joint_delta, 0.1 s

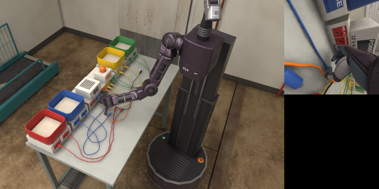R joints 23 3 51 60 -66 -70 42, 314 -478 12, -54 -6 -84, 11 -99 0, 10, tips 14 23 90, 15 55 91, 5 37 62, -8 33 55, -18 33 50. Torso joints 840. Base. Camera 1134 376 1262, -59 -40 -70, -59 80 4

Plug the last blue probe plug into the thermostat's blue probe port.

R494490497499496502514498t500501500i500499500m500500501r500500500l500500500 B500500500
